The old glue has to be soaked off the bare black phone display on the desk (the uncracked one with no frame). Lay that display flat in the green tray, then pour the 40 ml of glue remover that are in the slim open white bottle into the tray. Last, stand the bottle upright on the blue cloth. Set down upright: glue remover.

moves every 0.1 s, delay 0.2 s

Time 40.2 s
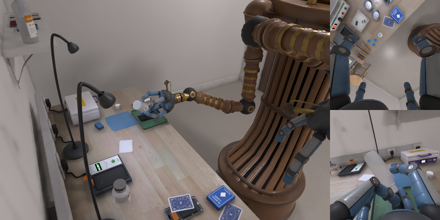C534 R477674514410504456477581554021t500534622i532500677m500575679r470500676e636705566 L602611356500600500451500587195t500610679i610500679m500390679r390500679e585557458

hold
hold
hold
hold
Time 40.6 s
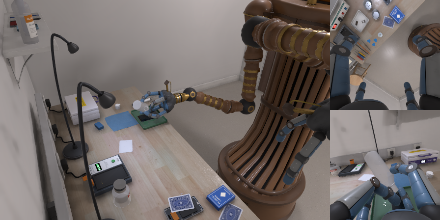C534 R477674514410504456477581554021t500534622i532500677m500575679r470500676e636705566 L602611357500600500451500587195t500610679i610500679m500390679r390500679e585557458

hold
hold
hold
hold
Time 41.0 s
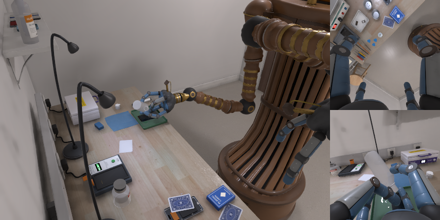C534 R477674514410504456477581554021t500534622i532500677m500575679r470500676e636705566 L602611356500600500451500587195t500610679i610500679m500390679r390500679e585557458

R501500502
hold
hold
hold
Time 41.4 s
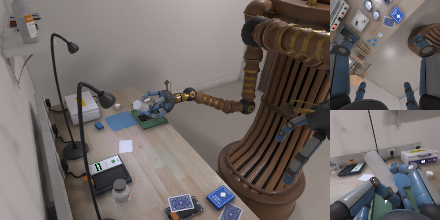C534 R477675514410504456477581554021t500534622i532500677m500575679r470500676e637705566 L602611356500600500451500587195t500610679i610500679m500390679r390500679e585557458

hold
hold
R500498500504498502500
R501497499509496504500
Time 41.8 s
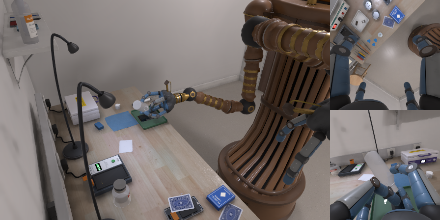C534 R477675514410504456477581554021t500534622i532500677m500575679r470500676e637705566 L602611356500600500451500587195t500610679i610500679m500390679r390500679e585557458

R501496498515494507500
R501495497521492509500
R501495496526491510500
R500494496528490511500
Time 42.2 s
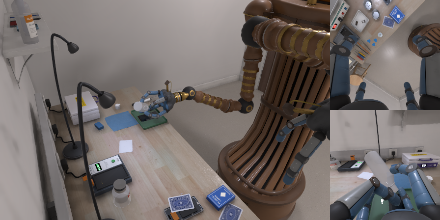C534 R477674513413505451467568566021t500534622i532500677m500575679r470500676e632706572 L602611356500600500451500587195t500610679i610500679m500390679r390500679e585557458

R497494498529489511500
R492493500529489511500
R487493502529489511500
R482494505529489511500
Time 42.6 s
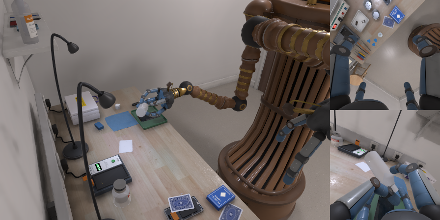C534 R476672511419514443448529580021t500534622i532500677m500575679r470500676e621706581 L602611357500600500451500587195t500610679i610500679m500390679r390500679e585557458

R480494506529489511500e449490534
R480494505529490511500e447486536
R479494506529490511500e448482534
R479493506529489511500e449478531
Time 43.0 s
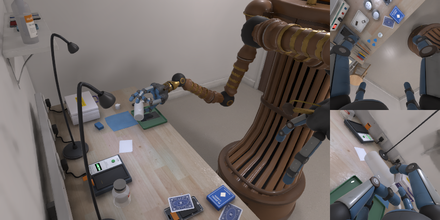C534 R468670513425527439434483573021t500534622i532500677m500575679r470500676e600702594 L601611357500600500451500587195t500610679i610500679m500390679r390500679e585557458

R480493505529489511500e450475530
R480494505529490511500e451472528
R480493505529490511500e453469525
R480493504529490511500e455467522
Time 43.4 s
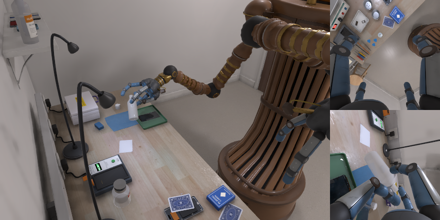C534 R458668515429541443431444546021t500534622i532500677m500575679r470500676e580692607 L601611357500600500451500587195t500610679i610500679m500390679r390500679e585557458

R480494504529490511500e458466520
R480497504529490511500e462466517
R481506505526490510500e471472513
R483514504522491509500e481480510
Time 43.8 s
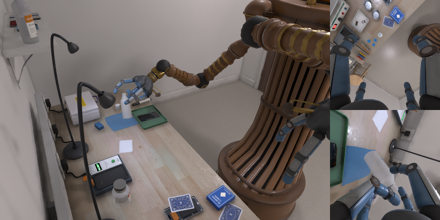C534 R449667518428552453439421505021t500534622i532500677m500575679r470500676e562678617 L601611357500600500451500587195t500610679i610500679m500390679r390500679e585557458

R488519503515493507500
R494519501508495504500
R499515500
R501510500
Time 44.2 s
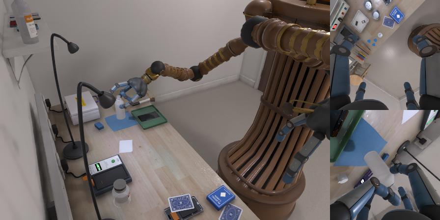C534 R442674519427556460450417474021t500534622i532500677m500575679r470500676e558673620 L601611357500600500451500587195t500610679i610500679m500390679r390500679e585557458

R501505500500500500500
hold
hold
hold
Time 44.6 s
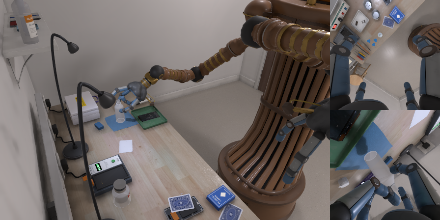C534 R441678519428556460451417473021t500534622i532501677m500575679r470500676e559674620 L602611357500600500451500587195t500610679i610500679m500390679r390500679e585557458

hold
hold
Ri508500499r492500499
hold
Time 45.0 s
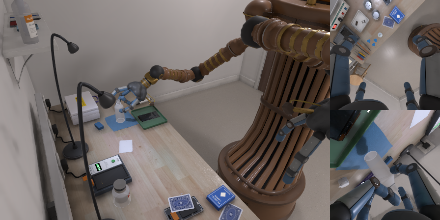C534 R441678519428556460451417473021t500534622i532501677m500575679r470500676e559674620 L601611357500600500451500587195t500610679i610500679m500390679r390500679e585557458

Ri508500498r492500498
Ri510500500r490500500
Ri515499503r485500503
Ri517499504r483500504
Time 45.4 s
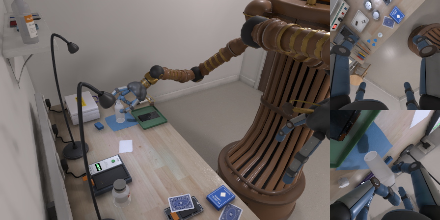C534 R441678519428556460451417473021t500534622i539501675m500575679r462500674e559674620 L601611357500600500451500587195t500610679i610500679m500390679r390500679e585557458

Ri517499503r482500503
Ri513500501r485500502
hold
hold
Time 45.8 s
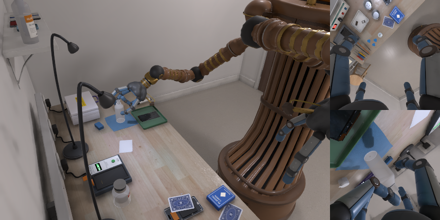C534 R441678519428556460451417473021t500534622i559500679m500575679r442500678e559674620 L601611357500600500451500587195t500610679i610500679m500390679r390500679e585557458

hold
hold
hold
hold
